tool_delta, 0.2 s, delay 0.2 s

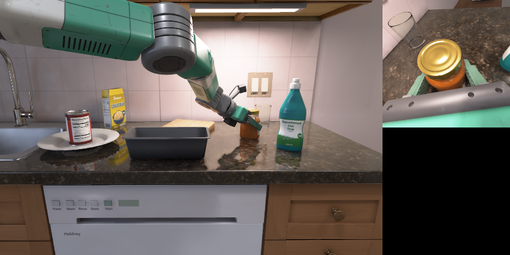R 223 207 855, 74 54 41, 48 0 -88, 70. Camera 256, 0 25 97, 100 0 0

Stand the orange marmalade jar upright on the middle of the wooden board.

R518496485501500500490
